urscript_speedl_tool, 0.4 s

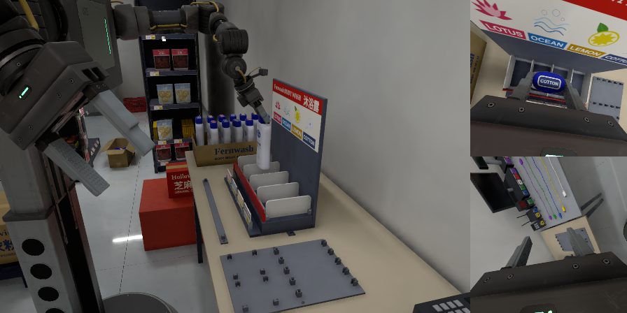R -130 133 306, 64 77 -9, -76 64 10, 70. L 99 286 1070, 50 86 12, 23 1 -97, 57. Base. Camera 607, -1 38 93, 100 1 0

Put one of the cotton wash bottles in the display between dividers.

speedl(in_tool([0.000, 0.000, 0.000, 0.00, 0.00, 0.00]), a=5) # right
rq_move(92) # right
speedl(in_tool([0.067, 0.220, 0.040, 0.00, 0.00, 0.00]), a=5) # left
rq_move(145) # left
set_base([0.000, 0.000, 0.000])
